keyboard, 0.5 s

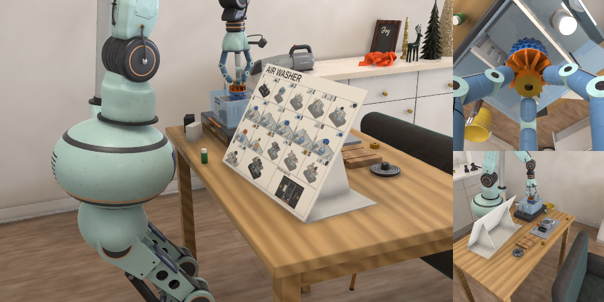R 21 311 1559, 0 100 0, -82 0 -58, 34, tips 0 -25 147, 21 13 146, -22 12 146. Base. Camera 496, -1 34 94, 100 4 0

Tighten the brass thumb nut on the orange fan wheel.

> e5 x9 thumb 0 5 0 index -4 -2 0 middle 4 -2 0
